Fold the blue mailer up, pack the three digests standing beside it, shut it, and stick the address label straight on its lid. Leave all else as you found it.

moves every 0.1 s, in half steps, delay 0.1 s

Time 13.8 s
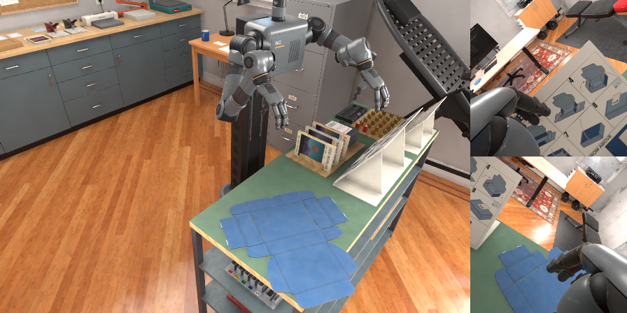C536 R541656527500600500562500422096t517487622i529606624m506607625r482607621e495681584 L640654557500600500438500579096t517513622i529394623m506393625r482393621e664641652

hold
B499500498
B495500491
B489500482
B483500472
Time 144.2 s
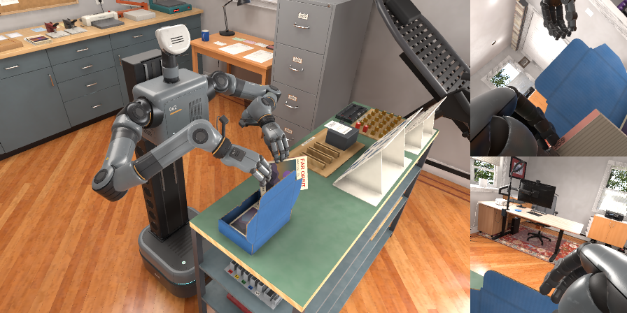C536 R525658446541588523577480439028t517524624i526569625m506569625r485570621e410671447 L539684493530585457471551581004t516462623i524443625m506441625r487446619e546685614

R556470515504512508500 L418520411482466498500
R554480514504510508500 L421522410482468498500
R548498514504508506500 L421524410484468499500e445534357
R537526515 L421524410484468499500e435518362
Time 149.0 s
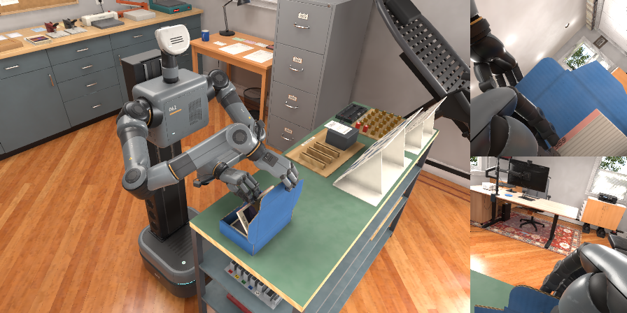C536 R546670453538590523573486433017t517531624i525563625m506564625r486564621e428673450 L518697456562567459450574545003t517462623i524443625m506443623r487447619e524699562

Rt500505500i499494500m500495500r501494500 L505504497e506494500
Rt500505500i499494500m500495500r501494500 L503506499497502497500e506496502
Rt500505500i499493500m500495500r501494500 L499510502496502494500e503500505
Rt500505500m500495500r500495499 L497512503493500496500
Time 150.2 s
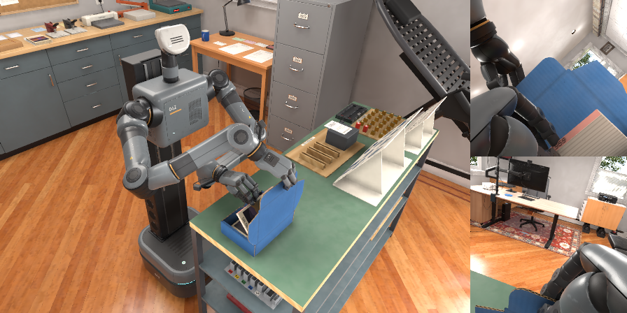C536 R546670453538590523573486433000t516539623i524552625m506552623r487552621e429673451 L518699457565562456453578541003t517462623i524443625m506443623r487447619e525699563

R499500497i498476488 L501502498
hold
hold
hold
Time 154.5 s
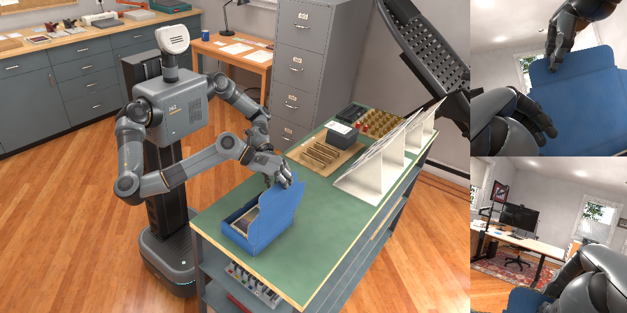C536 R545671454563577499563448442000t518540623i524553626m506552623r487551620e417685453 L544697481496567425443560557028t517476624i526431625m506431624r485431621e534702617

R494528504470502469500 L588488534463522515500
R495528503475502475500 L589494511466522514500
R501524498 L591502476471520511500
L588506441476518509500
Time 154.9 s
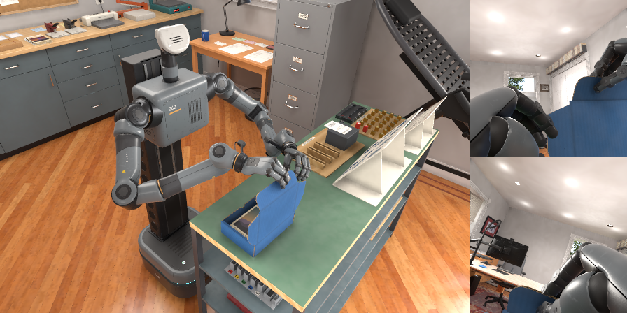C536 R543672455576564487551429452000t518540623i524553626m506553623r487551620e413695458 L559694484479547415446567551028t517476624i526431625m506431624r485431621e532702622

R507520492t506535481i498474487r500496498 L584512419478518508500
L559510412483514507500
L507506410490508505500
L474504426496504501500
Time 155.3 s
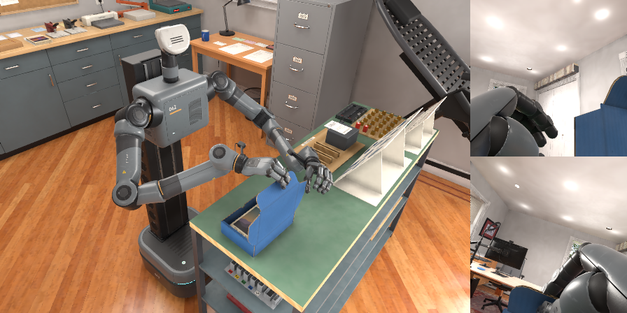C536 R544672455576563487551429452000t518541623i524554626m506553623r487552620e413696459 L572695465465532412449572547028t517476624i526431625m506431624r485431621e538700596

L477504461
hold
hold
hold
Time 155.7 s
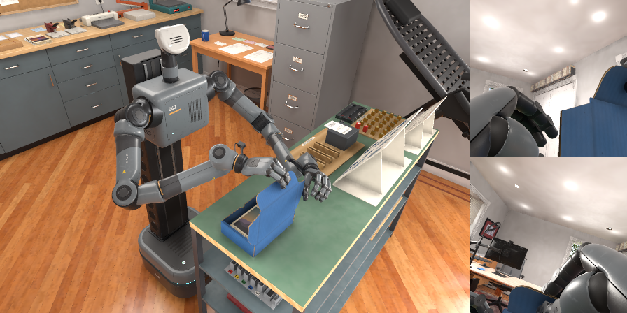C536 R544672455576563487551428452000t518541623i524554626m506553623r487552620e413696459 L569695461465532412449572547028t516475623i526431625m506431624r485431621e537700592

hold
L501502496e493508496
Lt501501500e486514491
Le481518487
Le479520487
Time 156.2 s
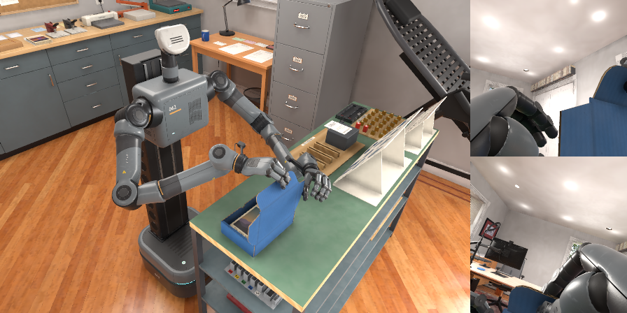C536 R544672455576563487551428452000t518541623i524554626m506553623r487552620e413696459 L569695461465532412449572547028t516475623i526431625m506431624r485431621e535703591

Lt502501500e477520486
Le478520484
L499502502499500502500e479518489
Rt505534482m500490495 L494502523501504503500e488514517
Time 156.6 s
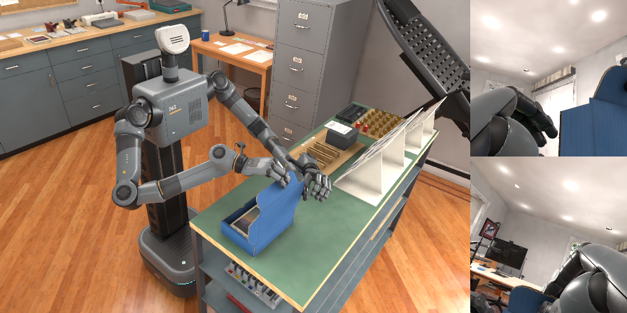C536 R544672455576563487551428452000t518541623i524554626m506553623r487552620e413696459 L569695461465532412449572547028t517476623i526431625m506431624r485431621e532706588

L487500544e495512545
L471500547501500498500
L452500537500496494500t501501501
L441500518500490487500
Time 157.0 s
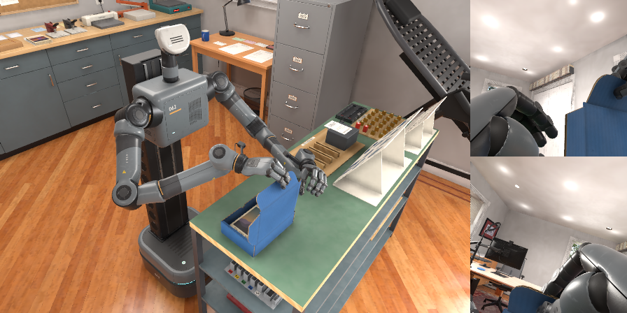C536 R544672455576563487551428452000t517540623i524554626m506553623r487552620e413696459 L564695469464533413450572548027t517474623i526431625m506431624r485431621e528710599

L438500502502484482500
L446500490503480478500t501504501
L459502484506476477500
L467500480506474477500t500501500
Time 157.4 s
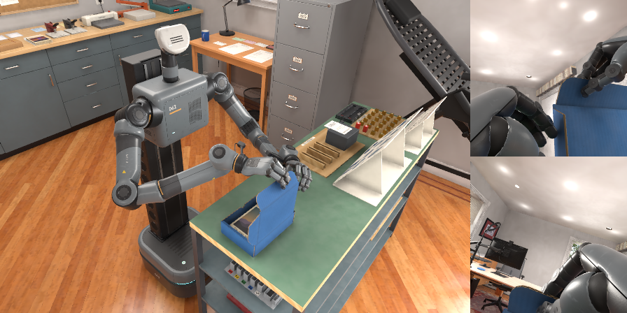C536 R544672455576563487551428452000t517540623i524554626m506553623r487552620e413696459 L553695471482539410455578543029t517476624i526430625m506431624r485431621e520716602

L472500478508472477500
L477502475508472477500
L482504473510472478500
L484504471509470480500
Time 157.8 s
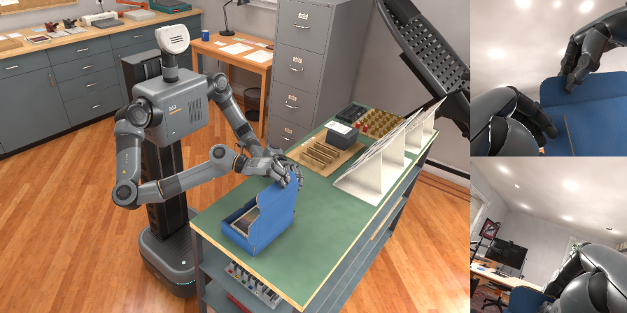C536 R544672455576563487551428452000t517541623i524554626m506553623r487552620e413696459 L549694468504543410459583538028t517476624i525432625m506431624r485431621e514720600

L488502473509470480500e464514463
L490504473508470482500e478506465
L493504472508468482500i500498500e494498466
L494504473510468482500e506492464
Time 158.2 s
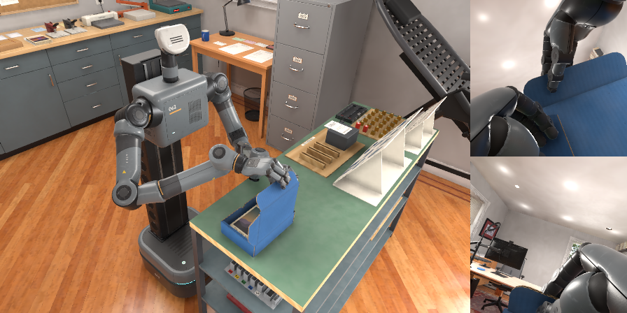C536 R544672455576563487551428452000t517541623i524554626m506553623r487552620e413696459 L547694463534546418464587534028t517476624i525432624m506431624r485431621e507722591

L496504480509472486500e512490470
L501504511505494497500e514496513
L506502546501516511500i500498501e516502558
L511502561498524518500i500498501e522498577
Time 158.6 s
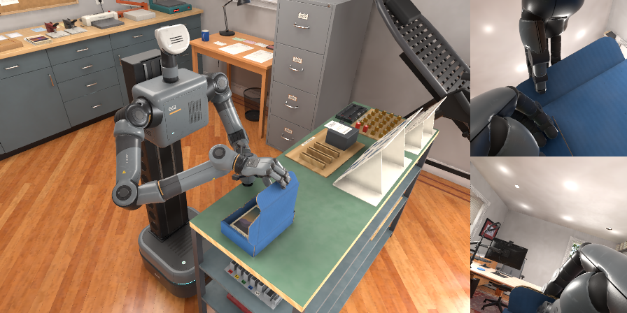C536 R544672455577563487551428452000t517541623i524554626m506553623r487552620e413696459 L546695463546547424466588533029t517476624i526431624m506431624r485431621e510721594

L515500556497524520500
L516502546499524521500
L516502539501522522500i500501500
L511500523501514515500
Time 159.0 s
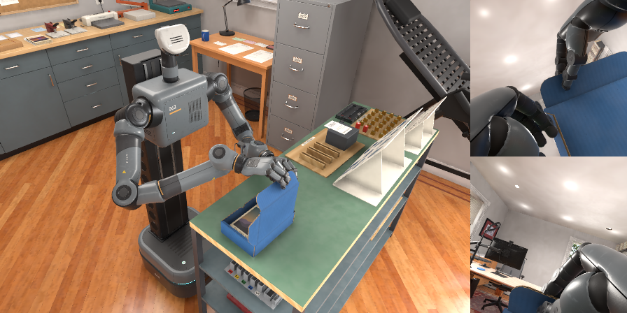C536 R544672455577563487551428452000t517541623i524554626m506553623r487552620e413696459 L548695475524551417459582539029t517476624i526430625m506431624r485431621e518717610

L504502506
hold
L503502497
hold
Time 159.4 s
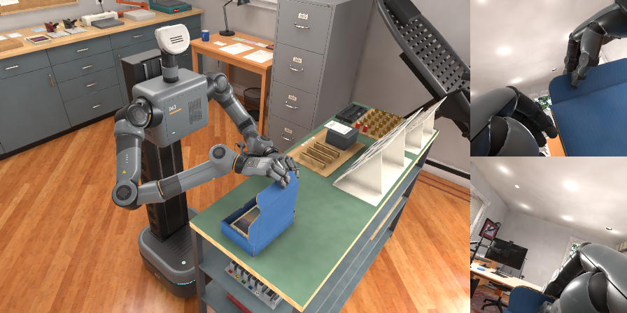C536 R544672455577563487551428452000t517541623i524554626m506553623r487552620e413696459 L548694478518552417457580541029t517476624i526431625m506431624r485431621e519716611

hold
L503502497
L506504496
hold
hold
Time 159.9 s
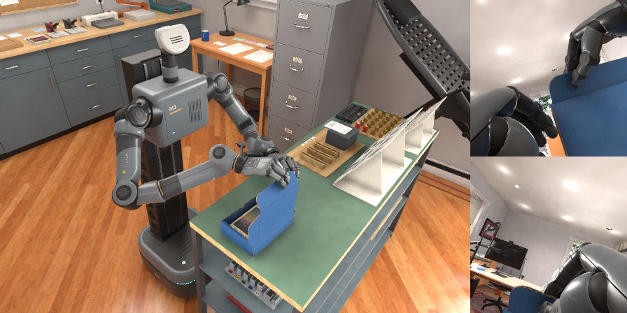C536 R544672455577563487551428452000t517541623i524554626m506553623r487552620e413696459 L549695477518552417457580541029t517476624i526431625m506431624r485431621e519716611

Rt505533483i498472486m500489494
hold
Rt503521491i499483493m500493497r500497499
Rt500504499i500497499m500499500r500499500
Rt500499500i500501500m500501500r500501500
Rt500499500i500501500m500501500r500502500
Rt500498499i500501499m500501499r500502499
R503506497500500500500t500498499i500501499m500502499r500503500
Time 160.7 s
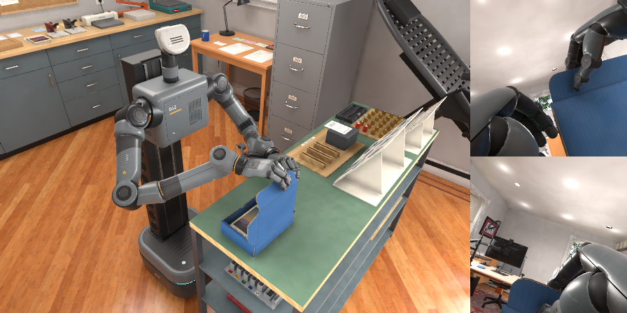C536 R544674454576564487551429452001t517538623i524557626m506555624r487554621e413696459 L549695477518552417457580541029t517476624i526431625m506431624r485431621e519716611

R500502500t500492500i501509499m500508500r499507500
Rt499485500i501514498m500514501r499509500
Rt499487501i501515498r499510500
Rt500492500i501507499m500507501r499509501
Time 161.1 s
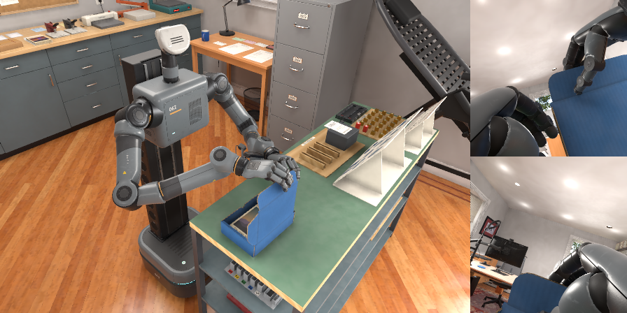C536 R544674454576564487551429452025t517527623i526569624m506567624r486563620e413697459 L549695477518552417457580541029t517476624i526431625m506431624r485431621e519716611

Ri500501500
Ri500497501
Rr500501500
R500498500
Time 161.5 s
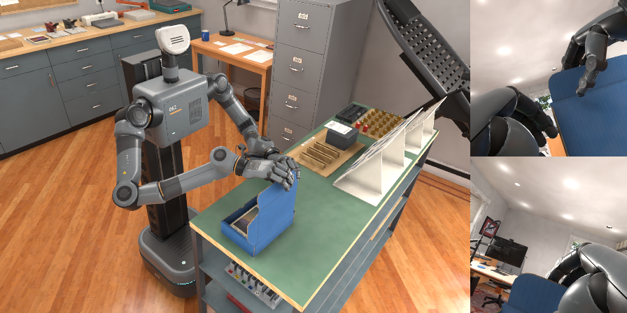C536 R544674454576564487551429452029t517524623i526570625m506569625r485569621e413697459 L549695477518552417457580541029t517476624i526431625m506431624r485431621e519716611

R500496500t500500501
R500494500
R491490501
R473478506
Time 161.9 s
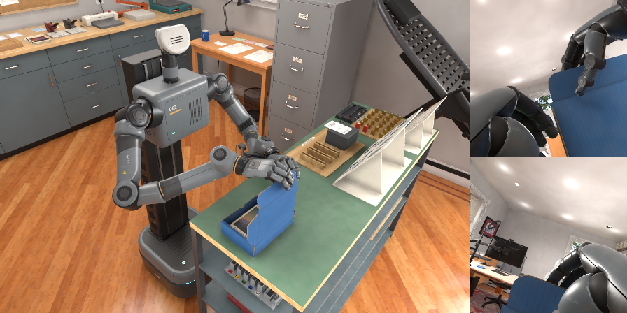C536 R544673454576564487551429452029t517524624i526569625m506569625r485569621e413696459 L549695477518552417457580541029t517476624i526431625m506431624r485431621e519716611

R456470511 L489486501502500501500
R451466513e461480485 L463452498507498504500
R444474504503498499500 L440426497512498508500
R428490482507494498500 L432420496516498510500
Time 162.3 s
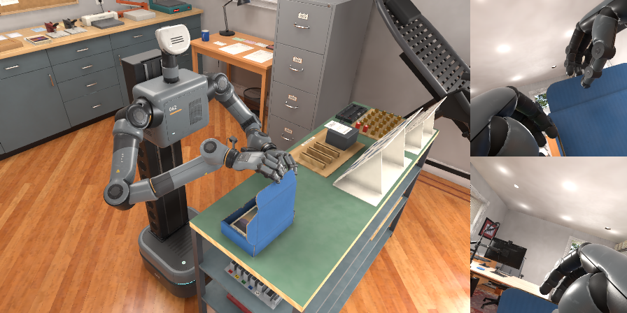C536 R535667456576564487551429452029t517524624i526569625m506569625r485569621e407693457 L544688477518555419455578543029t517476624i526431625m506431624r485431621e524713611

R413504464512492496500 L434422488518496510500
R407508458513490494500 L444430473517498512500e544456420
R413512458513490494500 L459438452515500511500e535454404
R422522457512488496500 L477446431515500511500e522452391
